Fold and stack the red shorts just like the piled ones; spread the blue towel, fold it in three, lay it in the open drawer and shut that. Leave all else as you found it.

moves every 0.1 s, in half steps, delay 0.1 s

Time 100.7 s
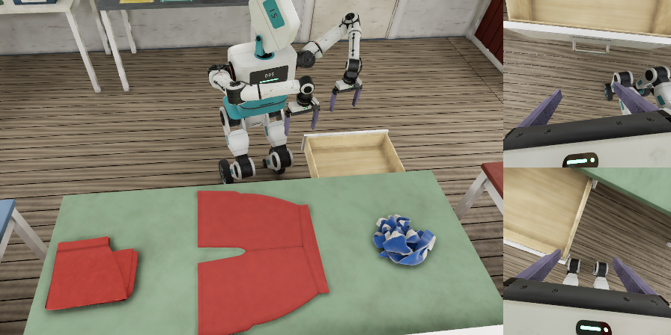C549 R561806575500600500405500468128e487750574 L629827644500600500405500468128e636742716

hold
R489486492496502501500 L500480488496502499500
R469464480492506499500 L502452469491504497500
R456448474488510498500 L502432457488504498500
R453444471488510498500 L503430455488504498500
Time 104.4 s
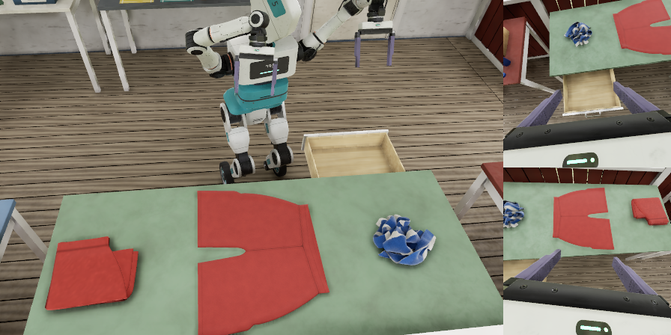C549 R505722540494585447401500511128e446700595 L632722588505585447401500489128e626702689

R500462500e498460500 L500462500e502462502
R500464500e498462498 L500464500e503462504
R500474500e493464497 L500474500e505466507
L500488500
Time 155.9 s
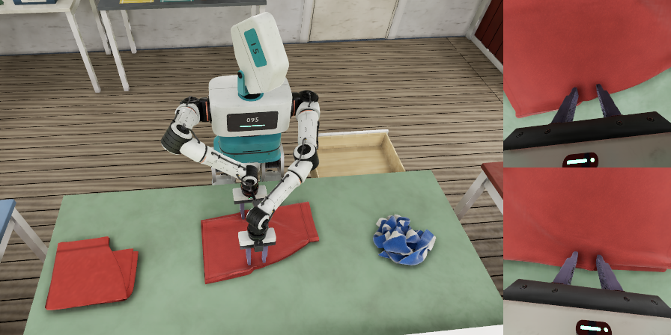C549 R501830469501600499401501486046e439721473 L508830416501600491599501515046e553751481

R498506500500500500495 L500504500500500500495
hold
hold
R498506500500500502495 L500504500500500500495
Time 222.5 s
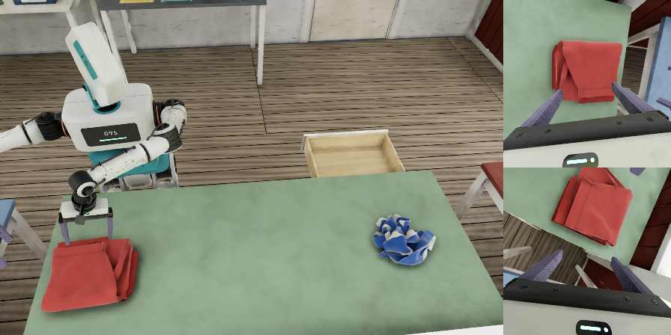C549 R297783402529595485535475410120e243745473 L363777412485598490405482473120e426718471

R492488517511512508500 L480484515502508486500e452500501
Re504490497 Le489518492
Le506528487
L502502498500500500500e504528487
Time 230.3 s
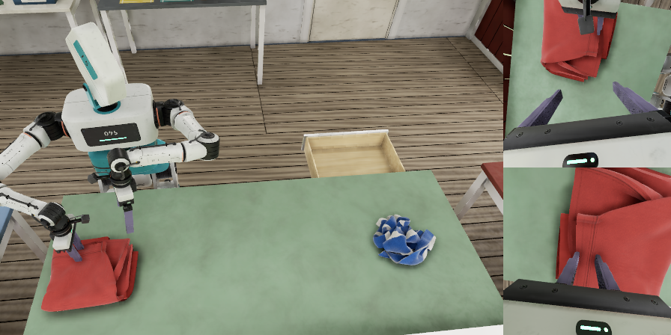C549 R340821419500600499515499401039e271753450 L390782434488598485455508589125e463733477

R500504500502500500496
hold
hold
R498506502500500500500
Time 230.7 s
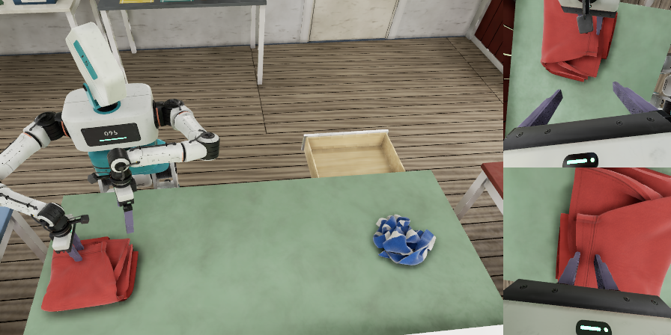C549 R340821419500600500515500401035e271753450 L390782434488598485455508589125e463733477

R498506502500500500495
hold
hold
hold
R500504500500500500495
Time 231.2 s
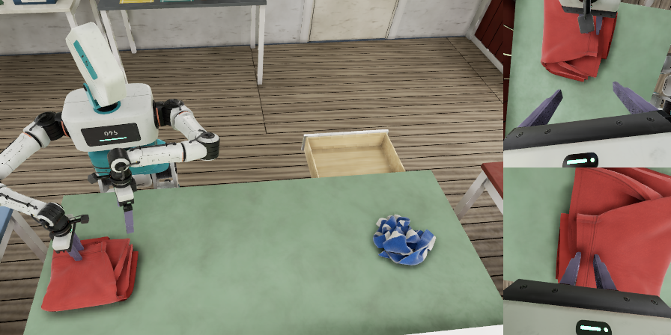C549 R340821419500600500515499401031e271753450 L390782434488598485455508589125e463733477

hold
hold
hold
R498506502502500502496
hold
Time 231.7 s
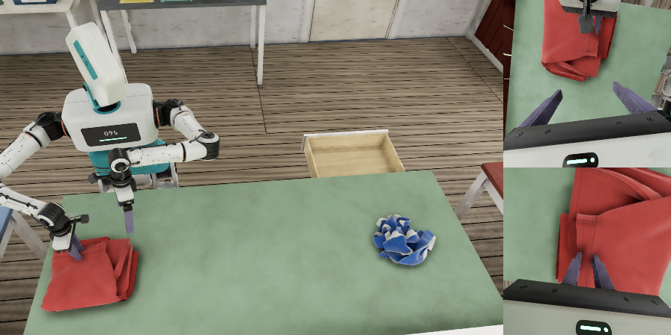C549 R340821419500600499515499401027e271753450 L390782434488598485455508589125e463733477

hold
hold
R500506502500500500495
hold
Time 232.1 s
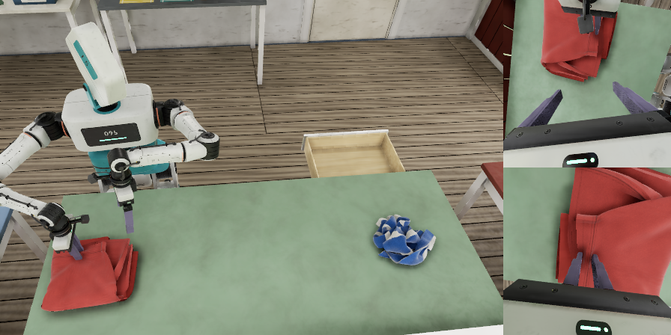C549 R340821419500600499515499401020e271753450 L390782434488598485455508589125e463733477

hold
hold
R498506502502500500495
hold
hold
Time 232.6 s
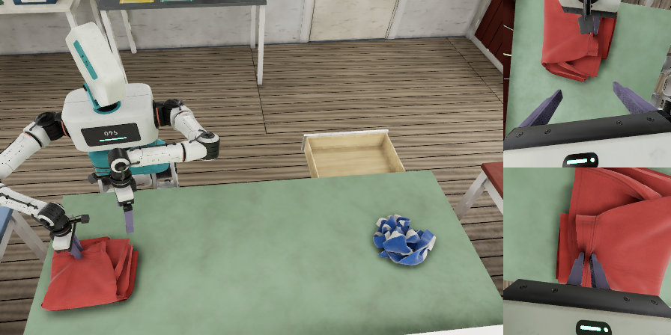C549 R340821419500600500515499401016e271753450 L390782434488598485455508589125e463733477

hold
R500506500500500500495
hold
hold
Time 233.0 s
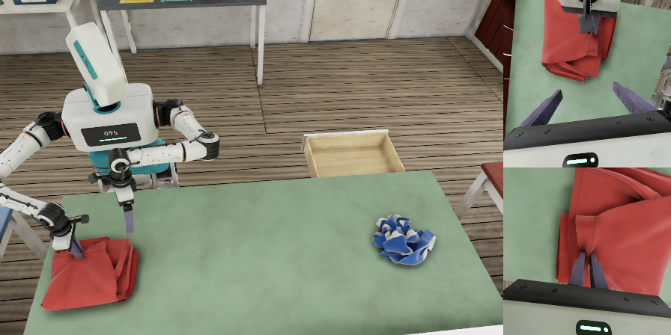C549 R340821419500600499515499401013e271753450 L390782434488598485455508589125e463733477

hold
R498506502502500500496
R498506502502500500504
R500506500502500502490
hold
R498506502500500500500
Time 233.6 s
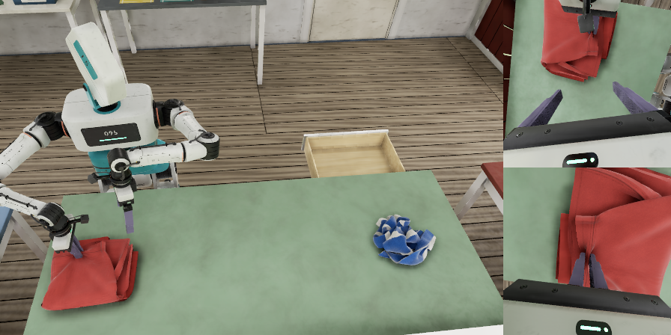C549 R340821419500600500515500401011e271753450 L390782434488598485455508589125e463733477

hold
hold
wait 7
R500502500
R500498500
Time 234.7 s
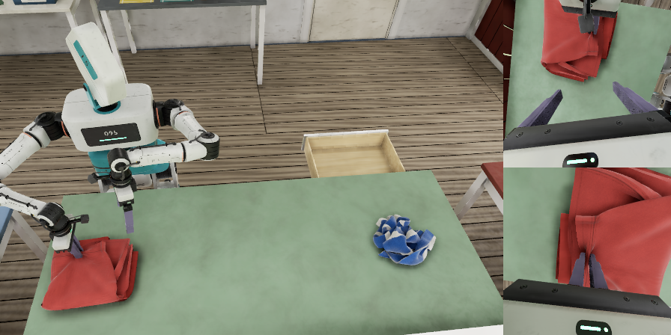C549 R340821419501600499515499401011e271753450 L390782434488598485455508589125e463733477

R500498502
R500498502
R498496500
R498496500
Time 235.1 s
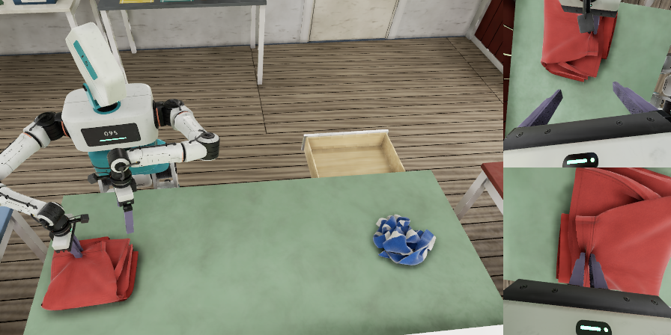C549 R340821419500600500515500401011e271752450 L390782434488598485455508589125e463733477

R500496502
R500496502
R500496500
R500496502
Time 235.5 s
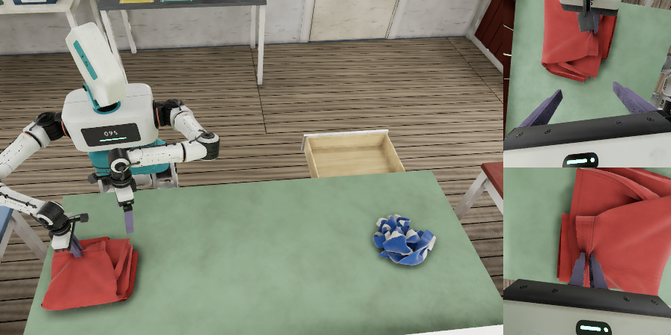C549 R340820419500600500515500401011e271752450 L390782434488598485455508589125e463733477

R499498504
R499498506
R499500508
R499500510
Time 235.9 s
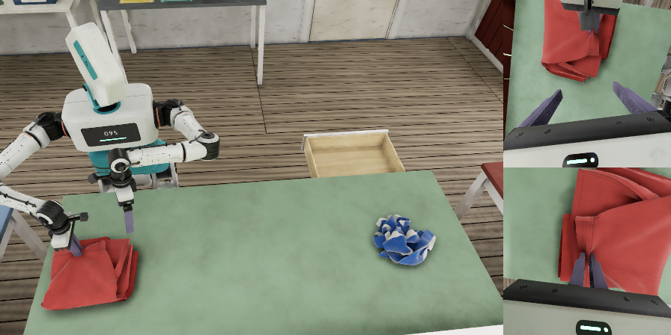C549 R340819420500600500515500401011e270752450 L390782434488598485455508589125e463733477

R498500510
R497500509
R499500508
R499500510e498490500
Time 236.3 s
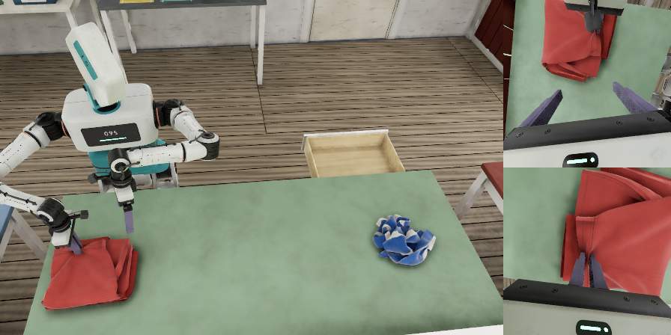C549 R339819422500600500515500401011e269752451 L390782434488598485455508589125e463733477

R499500510e494492503
R499500508
R497500509
R497500509
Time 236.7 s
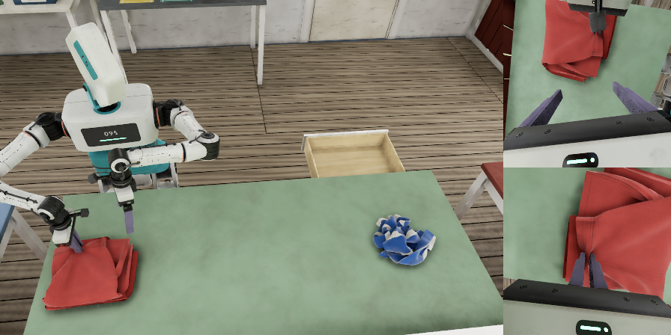C549 R339819424500600500515500401011e269751451 L390782434488598485455508589125e463733477

R499500510
R499500510
hold
hold
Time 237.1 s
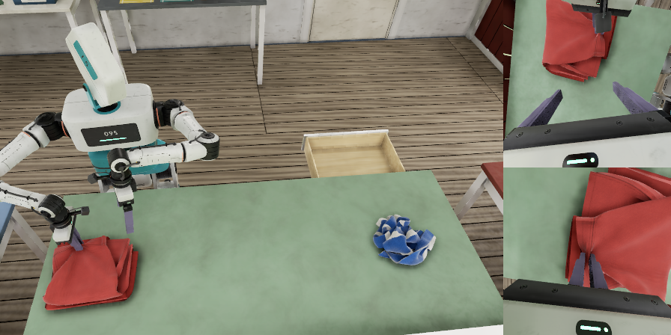C549 R339819426500600500515500401011e268751452 L390782434488598485455508589125e463733477

hold
hold
R500504502
R500506502
R500508502
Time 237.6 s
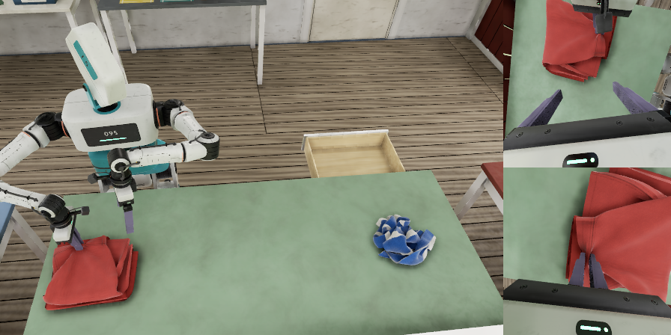C549 R339819426500600500515500401011e268751452 L390782434488598485455508589125e463733477

R500508502
R498508502
R498508502500500500506
hold
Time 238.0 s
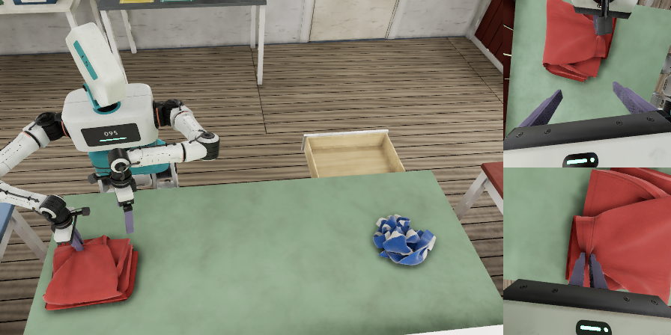C549 R339821426500600500515500401011e268752452 L390782434488598485455508589125e463733477

R500504502502500500510
R500504502502500500504
hold
R500502500
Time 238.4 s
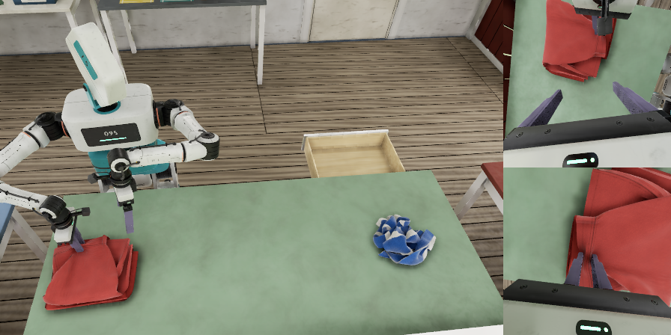C549 R339821427500600500515500401021e268752452 L390782434488598485455508589125e463733477

R500502500500500500494
hold
R500502502500500500506
R499502504
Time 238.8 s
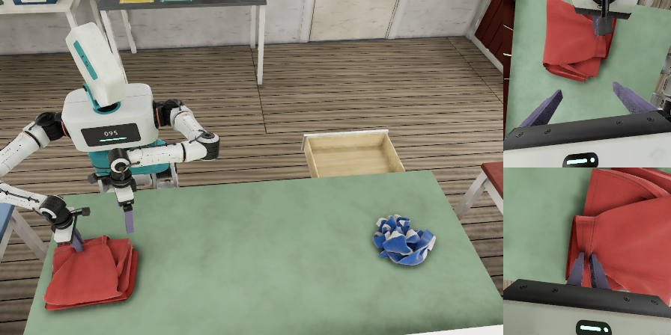C549 R339821427500600500515500401016e268752452 L390782434488598485455508589125e463733477

R499502506500500500511
R499502508
R499502506502500502506
R499504506
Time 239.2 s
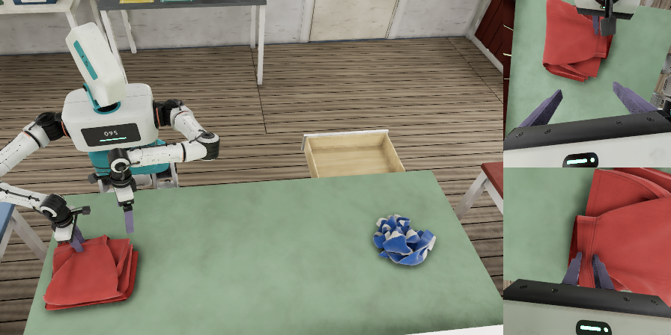C549 R338821428500600500515500401032e267752452 L390782434488598485455508589125e463733477

R501504506500500500505
R499502508
R499502506500500500505
R499504506
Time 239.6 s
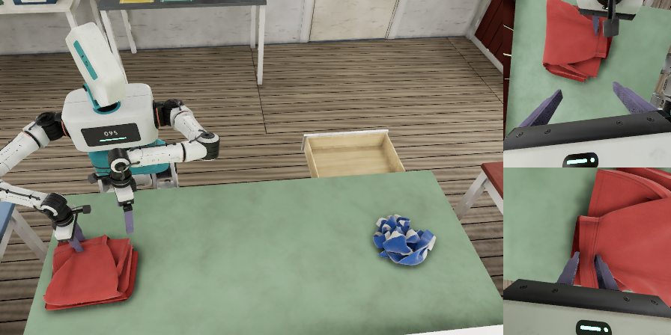C549 R338821429500600500515500401042e267752452 L390782434488598485455508589125e463733477

R499504506502500500506
R499504508
R501502506
R499494506
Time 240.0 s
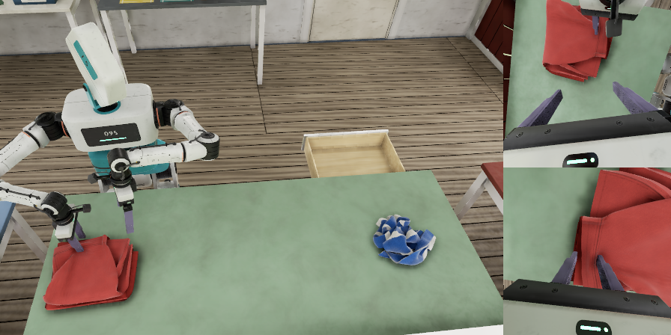C549 R338821430500600500515500401049e266752453 L390782434488598485455508589125e463733477

R499484506
R499478504
R498476500
R498476500
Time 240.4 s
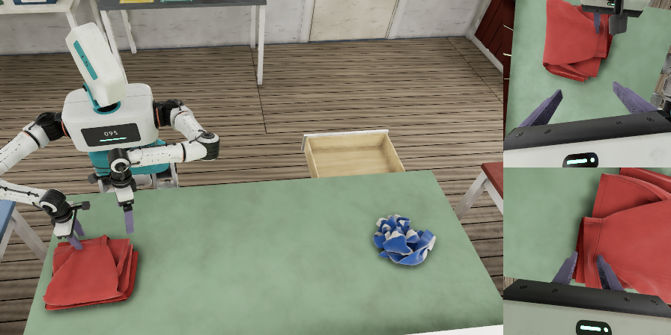C549 R338817431500600500515500401049e266751453 L390782434488598485455508589125e463733477

R496476499500500500504
R481470493
R464464487500500500507
R456460486
